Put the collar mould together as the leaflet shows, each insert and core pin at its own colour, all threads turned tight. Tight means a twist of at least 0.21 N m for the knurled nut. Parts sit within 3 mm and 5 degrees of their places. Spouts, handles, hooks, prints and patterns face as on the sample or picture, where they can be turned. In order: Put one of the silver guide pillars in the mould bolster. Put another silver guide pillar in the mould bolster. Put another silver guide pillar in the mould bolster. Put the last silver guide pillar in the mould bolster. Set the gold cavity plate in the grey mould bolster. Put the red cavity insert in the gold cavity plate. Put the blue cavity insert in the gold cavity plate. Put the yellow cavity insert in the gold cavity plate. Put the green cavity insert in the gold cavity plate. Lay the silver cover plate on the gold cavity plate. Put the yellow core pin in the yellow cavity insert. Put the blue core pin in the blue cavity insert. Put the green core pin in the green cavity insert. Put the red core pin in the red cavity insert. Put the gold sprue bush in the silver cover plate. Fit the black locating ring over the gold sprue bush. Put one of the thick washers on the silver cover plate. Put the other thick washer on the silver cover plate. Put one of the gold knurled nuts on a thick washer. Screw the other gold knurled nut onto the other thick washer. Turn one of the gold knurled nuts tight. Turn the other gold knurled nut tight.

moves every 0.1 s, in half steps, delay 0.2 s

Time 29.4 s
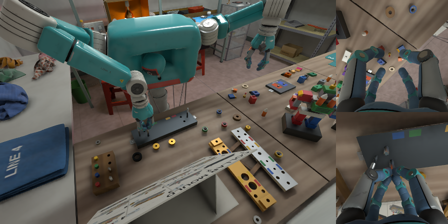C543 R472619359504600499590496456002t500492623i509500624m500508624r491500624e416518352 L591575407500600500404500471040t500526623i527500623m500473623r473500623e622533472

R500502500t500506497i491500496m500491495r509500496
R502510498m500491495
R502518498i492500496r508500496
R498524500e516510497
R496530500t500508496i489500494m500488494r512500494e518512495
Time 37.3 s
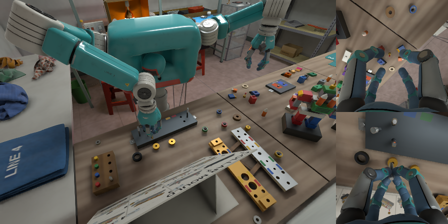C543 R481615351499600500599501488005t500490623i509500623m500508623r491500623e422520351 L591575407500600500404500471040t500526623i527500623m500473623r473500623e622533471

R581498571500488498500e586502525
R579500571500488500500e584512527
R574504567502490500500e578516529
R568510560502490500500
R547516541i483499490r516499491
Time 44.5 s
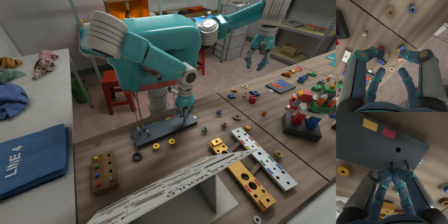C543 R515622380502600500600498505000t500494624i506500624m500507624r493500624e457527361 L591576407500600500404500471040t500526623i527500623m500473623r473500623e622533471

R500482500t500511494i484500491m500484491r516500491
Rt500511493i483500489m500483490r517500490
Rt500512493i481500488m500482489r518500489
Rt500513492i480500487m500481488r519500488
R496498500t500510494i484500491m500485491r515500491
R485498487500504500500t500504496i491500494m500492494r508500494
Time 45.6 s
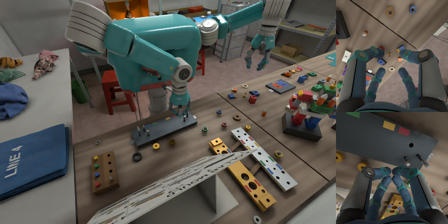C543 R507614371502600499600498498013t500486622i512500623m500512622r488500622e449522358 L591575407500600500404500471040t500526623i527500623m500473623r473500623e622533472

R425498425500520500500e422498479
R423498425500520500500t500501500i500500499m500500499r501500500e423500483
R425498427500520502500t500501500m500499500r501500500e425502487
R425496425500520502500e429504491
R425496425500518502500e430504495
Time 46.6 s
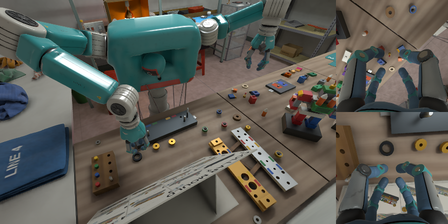C543 R465614329501600500592500461023t500482623i519500623m500518623r482500623e408523350 L591575407500600500404500471040t500526623i527500623m500473623r473500623e622533472

R429504428498518500500
R436510436498518500500
R457516457500512500500
R478520477
R493514492i500500501
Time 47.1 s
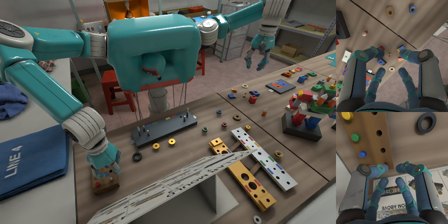C543 R447616311500600500585500447023t500482623i519500623m500518623r482500623e396528350 L591575407500600500404500471040t500526623i527500623m500473623r473500623e622533472

hold
hold
R500496502
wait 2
R498508502
R498522502498500502500
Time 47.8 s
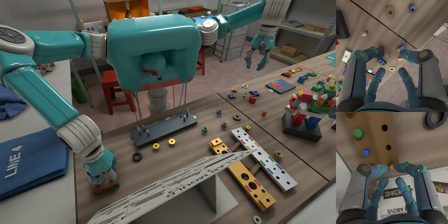C543 R444619308500600500584500445023t500481623i519500624m500518623r482500623e396531349 L591575407500600500404500471040t500526623i527500623m500473623r473500623e622533472

R498528502
R500524500
R498518500
R500514502
R500506502
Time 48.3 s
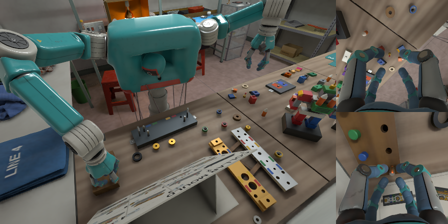C543 R444624308499600500584500445023t500481623i519500624m500518623r482500623e397534348 L591575407500600500404500471040t500526623i527500623m500473623r473500623e622533472

hold
Re508494499
hold
R500498502
Rt500504500i495500500m500496500r504500500
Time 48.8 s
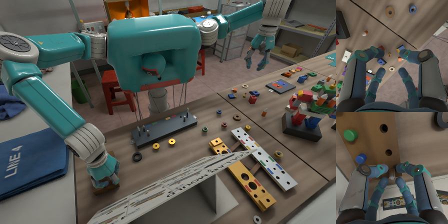C543 R444627308499600500584500445023t500481623i519500624m500518623r482500623e398534348 L591576407500600500404500471040t500526623i527500623m500473623r473500623e622533471

Ri494500500m500495500r505500500
Rt500504500i494500499m500495500r505500500
Rt500504500i494500499m500494500r506500500
Rt500504501i494500500m500494500r505500500
Rt500504500i495500500m500494500r506500500
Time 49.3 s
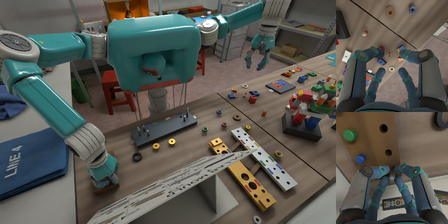C543 R444627308499600500584500445016t500485623i514500624m500515623r485500623e398534348 L591575407500600500404500471040t500526623i527500623m500473623r473500623e622533471

Rt500505500i495500500m500494500r506500500
Ri499500499m500499499r501500499
Rt500505497i492500495m500492495r508500495
Rt500509494i486500491m500486491r514500491
R500494502t500511493i482500489m500481489r518500489
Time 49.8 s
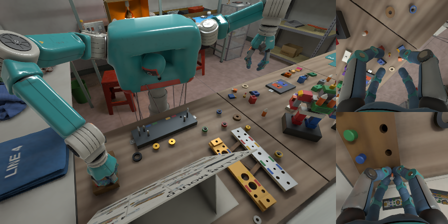C543 R444627308499600499584500445007t500490624i510500624m500510625r490500625e398534348 L591575407500600500404500471040t500526623i527500623m500473623r473500623e622533471

R500480502m500482489
R500464502i483500490
R502454504m500483490
R511452513
R531462538
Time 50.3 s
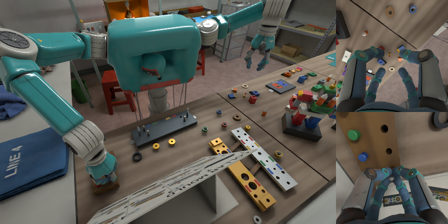C543 R444623308499600500584500445005t500491623i509500623m500509623r491500623e397532349 L591575407500600500404500471040t500526623i527500623m500473623r473500623e622533471

R550476561
R561484574500502500500e532470504
R563490578502502500500e542470503
R563494580
R565496582
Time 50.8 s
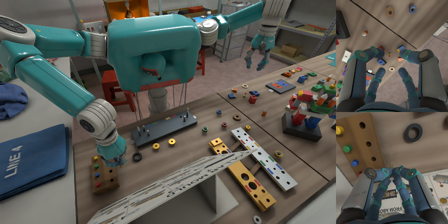C543 R452615318499600499584500445005t500491623i509500623m500509623r491500623e400525351 L591575407500600500404500471040t500526623i527500623m500473623r473500623e622533471

R565496582
R565496580500502500500
R565496580e569482508
R565496580e573482511
R565496580e573488513
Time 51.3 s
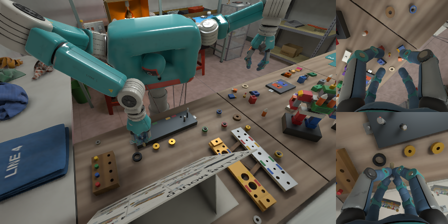C543 R472614342499600500583500444005t500491623i509500623m500509623r491500623e414520351 L591575407500600500404500471040t500526623i527500623m500473623r473500623e622533471

R565496580e573492517
R565496578e576494521
R565496578500502500500e576496525
R565498580e578498531
R565500580e576502533
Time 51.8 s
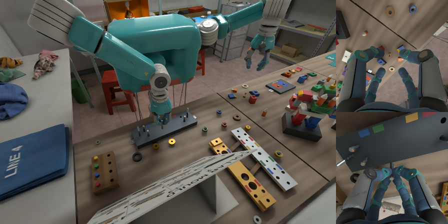C543 R491614364500600500583500444005t500491623i509500623m500509623r491500623e435516356 L591576407500600500404500471040t500526623i527500623m500473623r473500623e622533471

R561504574e572510533
R554510567e564512534
R537516546
R520518523e524522504
R507512508
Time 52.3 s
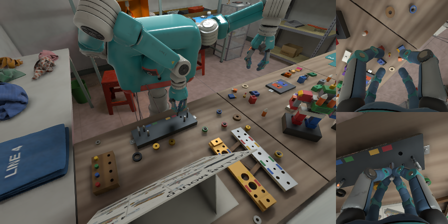C543 R507615383499600500582500443005t500491623i509500623m500509623r491500623e456517365 L591576407500600500404500471040t500526623i527500623m500473623r473500623e622533471

R500504502i484500491
hold
hold
R500506502e502510496
R502514502498500500500e506518494
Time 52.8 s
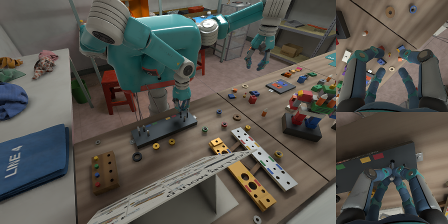C543 R511619387500600500582500443005t500491623i509500623m500509623r491500623e459520366 L591575407500600500404500471040t500526623i527500623m500473623r473500623e622533471

R502516502e506520494
R500514502e503520492
Re502514494
hold
hold
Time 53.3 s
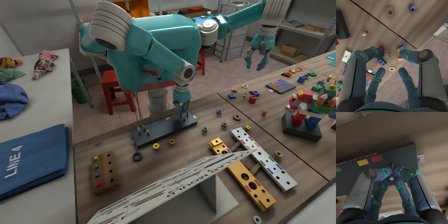C543 R511622388500600499582500443005t500491623i509500623m500509623r491500623e460524364 L591576407500600500404500471040t500526623i527500623m500473623r473500623e622533472

hold
R498508502e502512496
R498516502e501520492
R498514502e504516496
Re504512498
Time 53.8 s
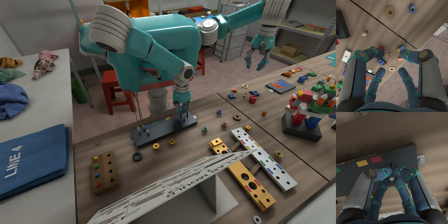C543 R511623388500600499582499443005t500491623i509500623m500509623r491500623e460525364 L591575407500600500404500471040t500526623i527500623m500473623r473500623e622533472

R498510500
hold
Rt500508495i488501493m500487492r513501493
Rt500503499i496500498m500495498r504500498
Rt500499500i501500500m500501500r499500500
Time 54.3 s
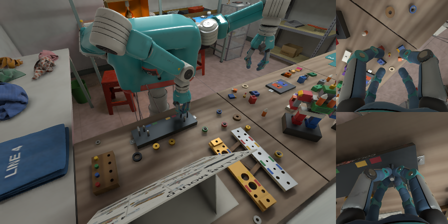C543 R512624388500600499582499443004t500491623i509500623m500509623r491500623e460527363 L591575407500600500404500471040t500526623i527500623m500473623r473500623e622533472

Rt500498500i502500500m500502500r498500500
Rt500497500i503500500m500503500r497500500
Rt500496500i503500500m500503500r496500500
Rt500497500m500503500
Ri503500500m500503500
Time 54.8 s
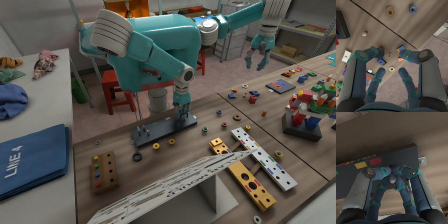C543 R511625388500600499582500443010t500488623i512500623m500511623r489500623e460528363 L591576407500600500404500471040t500526623i527500623m500473623r473500623e622533472

R500496502
R500484502r499500500
R500470500t500499500
R500466500
R500470502
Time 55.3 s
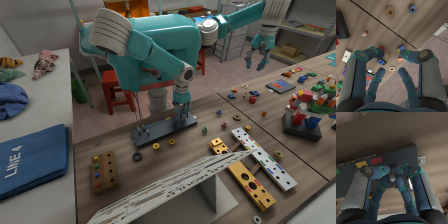C543 R511623388500600499582500443016t500486623i515500623m500515623r485500623e460527363 L591575407500600500404500471040t500526623i527500623m500473623r473500623e622533472

R500480500
R498492500
hold
hold
Rt500504500i495500500m500495500r504500500
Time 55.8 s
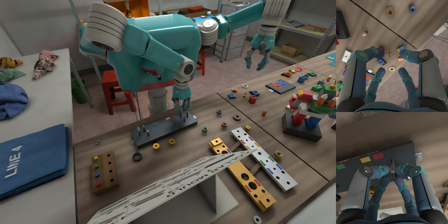C543 R511618388500600499582500443017t500485623i515500623m500515623r485500623e458524363 L591575407500600500404500471040t500526623i527500623m500473623r473500623e622533472

Rm500494500r505500500
Rt500504500i494500499r505500500
Rt500504500i494500499m500494499r505500500
Rt500504500i495500500m500494499r505500500
Rt500504500i495500500m500494500r505500500
Rt500505500i495500500m500494500r506500500
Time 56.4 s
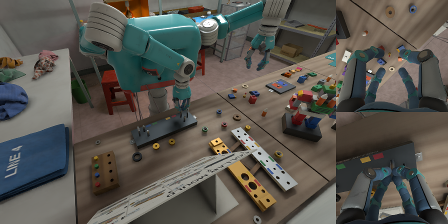C543 R511618388500600499582500443005t500490623i509500623m500509623r491500623e458524363 L591575407500600500404500471040t500526623i527500623m500473623r473500623e622533472

Rt500505500i495500499m500495499
R500500502t500503499i496500498m500495498r504500498
R500506500t500506497i490500496m500490495r510500495
R498514500
R498520500i490500495m500489496
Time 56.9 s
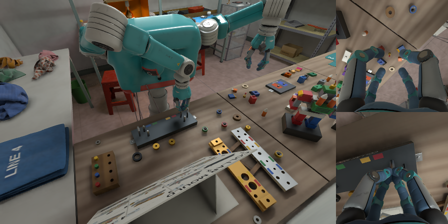C543 R511619388500600499582500443001t500492624i508500625m500507625r492500625e458524363 L591575407500600500404500471040t500526623i527500623m500473623r473500623e622533472

R496528500t500508496i488500493m500484495r513500493
R494534498
R494536498
R494530500
Rm500484492
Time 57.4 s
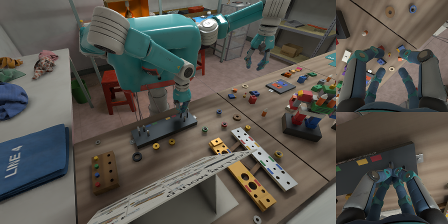C543 R512622387501600499582499443000t500493624i506500624m500506627r494500625e459526363 L591575407500600500404500471040t500526623i527500623m500473623r473500623e622533472

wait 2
R490524501
R488526501
R488528501
R490524501
R492514501
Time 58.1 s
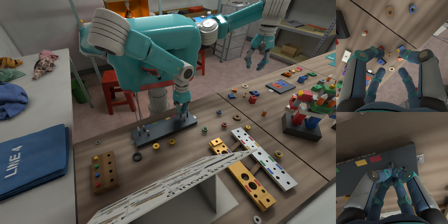C543 R512623387501600499582498443000t500493624i506500624m500507628r494500624e459527362 L591575407500600500404500471040t500526623i527500623m500473623r473500623e622533472

R494498502e504494506
R496480502
R500464502
R502458502i488500494m500485491
R500466502t500509495i487500493m500485489r513500493
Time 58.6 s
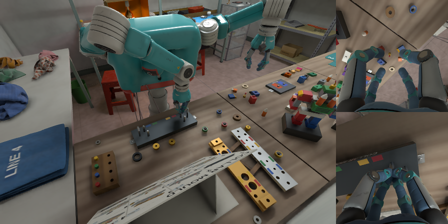C543 R511622387500600499582499443000t500493624i505500624m500506628r495500624e459525363 L591576407500600500404500471040t500526623i527500623m500473623r473500623e622533472

R500482502t500510494i486500492m500483488r515500492
Rt500511494i484500491m500482487r516500491
R500498500t500512493i483500490m500481487r517500490
Rt500513492i482500489m500479486r518500488
R496498500t500510495i486500492m500484490r514500492 L498500498500498500500t500504500i504500500m500496500r496500500
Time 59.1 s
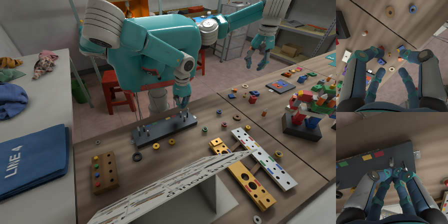C543 R511615388500600499582500443000t500493624i505500624m500507626r495500624e456522363 L591575407500600500404500471040t500526623i527500623m500473623r473500623e622533472

R482494495t500504496i493500494m500491492r507500494 L493504486500488500500t500513500i512500500m500488500r488500500
R463490488t500495498i505500498m500503496r495500498 L490510471500476500500t500521500i520500500m500480500r480500500
R438486478t500488499i513500500m500511498r487500500 L485514461500468500500t500525500i526500500m500474500r474500500
R418482471t500489500i513500500m500511499r487500500e429468481 L483516457500464500500t500519500
R408478470i510500501 L483516457500464498500
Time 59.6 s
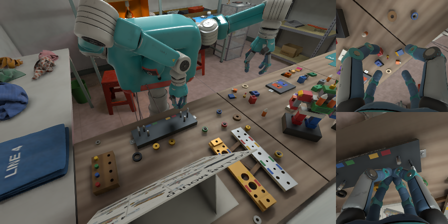C543 R507614386500600499582500443004t500491623i506500623m500508624r494500623e453521361 L590577404500600500408500462061t500538623i536500624m500464624r464500624e623535467

R406478468 L483516459500464498500
R406478466t500499500m500502500r498500500 L483516457500464500500
R405478464t500501500 L483516457500464500500
R405478464t500501500e390484499 L483516457500464500500
R405478464e386488507 L483514457498464498500
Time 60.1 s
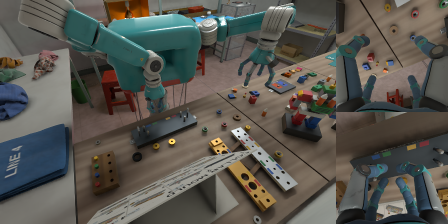C543 R480608376500600499582499443025t500481623i519500623m500519623r481500623e428513356 L585582390500600501428500430099t500557623i556500624m500444624r444500624e624541451

R405478464500500500500e383496516 L485514457498466498500
R407480462e381502524 L485516457500466500500
R407478460e384508534 L483516457500464500500
R407478462e384512542 L483516457498464500500
R405478464e389518551 L483516457498464500500
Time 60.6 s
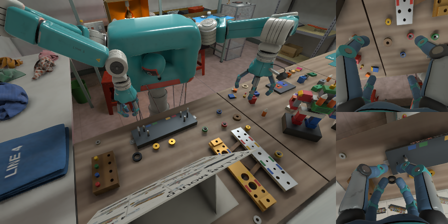C543 R454603365500600499582499443024t500482623i519500623m500519623r481500623e396511359 L581588378500600501456501410099t500557623i556500623m500444623r444500623e621545437

R406478468e396524559 L483516459500464500500
R404478470e402532564 L485516459500464498500
R404480470e410536568 L485514457500464498500
R408480474500500500500 L483514457500464500500
R416480479 L483516457498464500500
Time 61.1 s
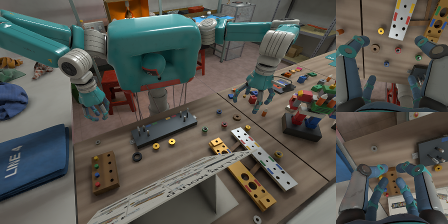C543 R430598357500600500582500443024t500482623i519500623m500519623r481500623e365517374 L577592367500600501486501401099t500557623i556500623m500444623r444500623e617549426

R435484488 L485516457498464500500
R456488495 L485516457500466500500
R480494497 L485516457500466500500
L483516457498464498500
R500498502 L483516457498464498500
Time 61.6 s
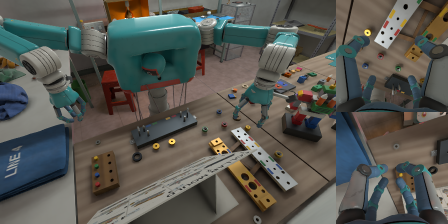C543 R409594352500600500582500443024t500482623i519500623m500519623r481500623e349527390 L572598353500600501524501403099t500557623i556500623m500444623r444500623e610552415

L483516457500464500500
L483516457500464500500
L485514457498464500500
L485514457498464500500
L483516459500466500500
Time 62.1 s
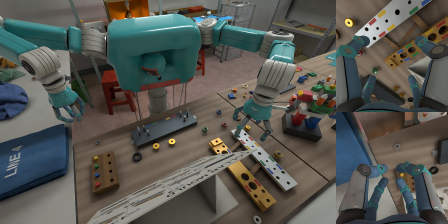C543 R409594352500600500582500443024t500482623i519500623m500519623r481500623e349527390 L568602342500600501553501415099t500557623i556500623m500444623r444500623e602555405

L483518459500466498500
L485518457500464498500
L485518457498464500500
L485518459498464500500
L485520459498464500500
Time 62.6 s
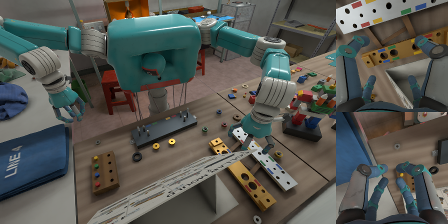C543 R409594352500600500582500443024t500482623i519500623m500519623r481500623e349527390 L563608328500600501581501441099t500557623i556500623m500444623r444500623e591557396

L485522461500466500500
L488526473500476498500
L493526484498488498500
L498514494
L500502500
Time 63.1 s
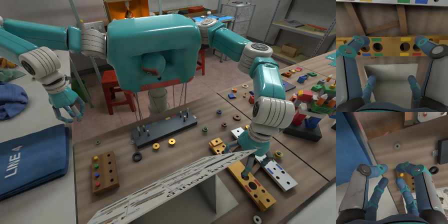C543 R409594352500600500582500443024t500482623i519500623m500519623r481500623e349527390 L560615318500600500594500466099t500557623i556500623m500444623r444500623e577560389

L500498502500500500500
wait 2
L498512504
L498530506
L499540508
L497542508
